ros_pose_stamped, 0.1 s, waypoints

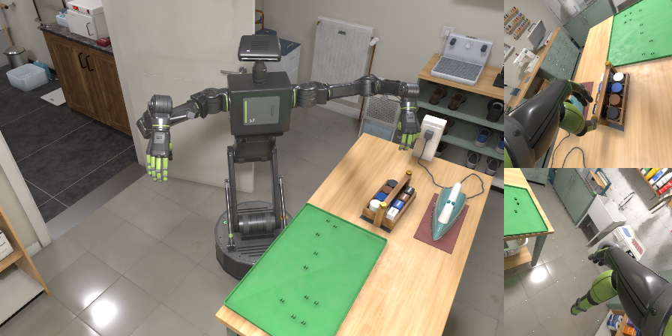R 521 -396 350, 0 0 -100, 99 -16 0, 96, tips 15 -12 123, 21 106 124, 4 106 125, -13 107 122, -28 104 102. L 362 560 256, 2 -1 -100, -99 13 -2, 34, tips 15 -22 124, 24 -71 125, 6 -71 125, -10 -40 66, -21 -39 59. Base. Camera 1633 -233 1256, -76 10 -64, 12 99 0
right_pose: {position: {x: 0.5207, y: -0.3961, z: 0.3501}, orientation: {x: 0.763, y: 0.646, z: 0.000, w: 0.001}}
right_gripper: {position: 0.0960}
right_thumb: {thumb_x: 0.0150, thumb_y: -0.0120, thumb_z: 0.1231}
right_index: {index_x: 0.0211, index_y: 0.1056, index_z: 0.1242}
right_middle: {middle_x: 0.0040, middle_y: 0.1063, middle_z: 0.1253}
right_ring: {ring_x: -0.0125, ring_y: 0.1067, ring_z: 0.1216}
right_little: {little_x: -0.0281, little_y: 0.1044, little_z: 0.1022}
left_pose: {position: {x: 0.3621, y: 0.5596, z: 0.2561}, orientation: {x: -0.661, y: 0.751, z: -0.011, w: 0.006}}
left_gripper: {position: 0.0339}
left_thumb: {thumb_x: 0.0150, thumb_y: -0.0224, thumb_z: 0.1241}
left_index: {index_x: 0.0240, index_y: -0.0714, index_z: 0.1250}
left_middle: {middle_x: 0.0059, middle_y: -0.0711, middle_z: 0.1255}
left_ring: {ring_x: -0.0099, ring_y: -0.0403, ring_z: 0.0661}
left_little: {little_x: -0.0214, little_y: -0.0391, little_z: 0.0593}
base: {forward: 0.0000, left: 0.0000, turn_left: 0.000}

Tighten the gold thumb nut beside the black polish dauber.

right_pose: {position: {x: 0.5208, y: -0.3960, z: 0.3501}, orientation: {x: 0.763, y: 0.646, z: 0.000, w: 0.001}}
right_thumb: {thumb_x: 0.0149, thumb_y: -0.0120, thumb_z: 0.1231}
left_pose: {position: {x: 0.3605, y: 0.5598, z: 0.2566}, orientation: {x: -0.656, y: 0.755, z: -0.010, w: 0.007}}
left_gripper: {position: 0.0344}
left_thumb: {thumb_x: 0.0155, thumb_y: -0.0216, thumb_z: 0.1238}
left_index: {index_x: 0.0240, index_y: -0.0712, index_z: 0.1250}
left_middle: {middle_x: 0.0059, middle_y: -0.0713, middle_z: 0.1255}
left_ring: {ring_x: -0.0099, ring_y: -0.0403, ring_z: 0.0662}
left_little: {little_x: -0.0208, little_y: -0.0388, little_z: 0.0592}
base: {forward: -0.0001, left: 0.0000, turn_left: 0.001}
